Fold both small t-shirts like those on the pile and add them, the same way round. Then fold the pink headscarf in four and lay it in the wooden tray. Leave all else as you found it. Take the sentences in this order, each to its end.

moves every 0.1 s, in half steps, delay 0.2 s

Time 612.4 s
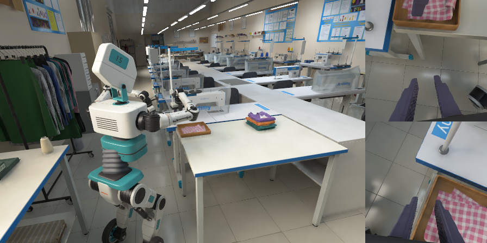C522 R484658650487595527591500542036e512615562 L443658631529595514542500409033e351586643

R497500501 B502500492
R497498501 L497500501 B507500495
B520500490
R502502504 B535499481
B547499474
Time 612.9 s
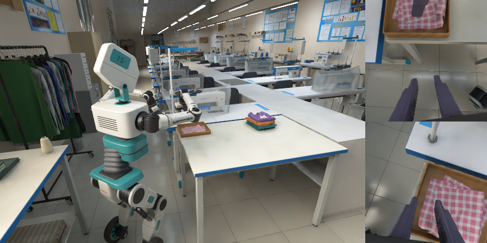C522 R492658646489595528593500537036e515615557 L450658630530595512536500407033e360586648

R504502501 B555499470
R501500498 L503500499 B558498469
B555498470
B549499473
B539499478
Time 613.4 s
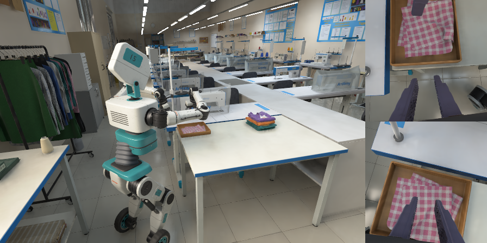C522 R518658658492595529596499527036e531614567 L474658646531595509527500404033e386586672

L497498501 B526499486
R498498499 B510500494
hold
hold
hold
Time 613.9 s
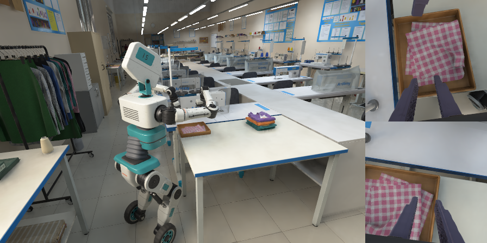C522 R537659665494595529598500520036e544615572 L493659656531595506520500402033e406587688

hold
hold
L498500499
hold
hold
hold
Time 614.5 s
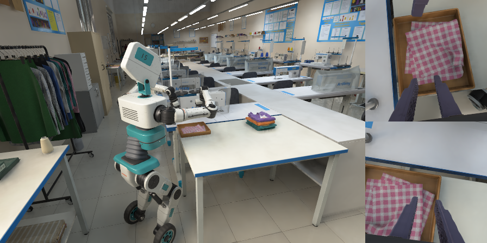C522 R536658664494595529598500521036e543614572 L492658655532595507520500402033e405586687

R496512507496500499500 L501512503501500498500
R491526513492500497500 L503526507501500496500
R488530518492500497500 L502530508501500496500
R489530517491500499500 L500530507501498496500
R490530515491500499500 L503528507502498494500
R490530515492500497500 L502530508502500494500
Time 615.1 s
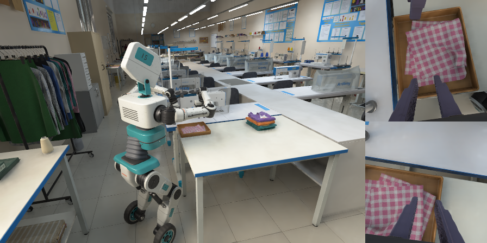C522 R535662666495596526598499521036e541615577 L492662656534594507520500402033e405589688

R489530517492498497500 L502530508501500496500
R489528517491498499503 L502528508501500496500
R490528515492500497500 L502528508502498494500
R490528515492500497500 L502528508502498494500
R489528517492500497500 L503530507501500496500
